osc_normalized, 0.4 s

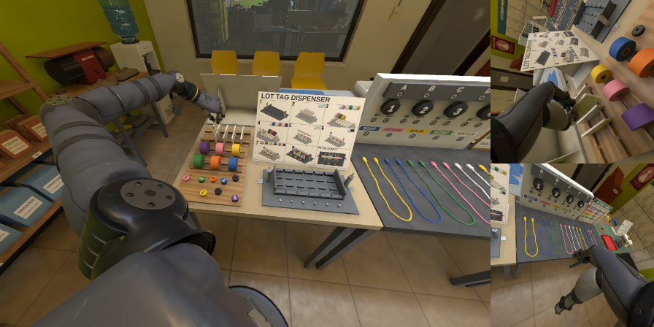R 532 -256 365, 0 0 -100, 100 0 0, 96, tips 15 -12 123, 21 106 124, 4 106 125, -13 107 122, -28 104 102. L 467 623 151, 31 27 -91, -64 77 0, 0, tips 15 -41 124, 22 -55 125, 5 -56 124, -10 -41 58, -20 -38 54. Base. Head 46 45. Camera 106 58 541, 49 50 -71, 72 -70 0

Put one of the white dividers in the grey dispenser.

[0.000, 0.000, 0.000, 0.000, 0.000, 0.000, -1.00, 0.000, 0.000, 0.000, 0.000, 0.000, 0.000, 0.000, 0.000, 0.000, 0.000, 0.000, 0.000, 0.000, 0.000, 0.000, -0.050, -0.593, 0.004, -0.017, -0.005, -0.010, 1.00, 0.000, 0.000, 0.000, 0.000, 0.000, 0.000, 0.000, 0.000, 0.000, 0.000, 0.000, 0.000, 0.000, 0.000, 0.000, 0.000, 0.000, 0.000, 0.000, 0.000]
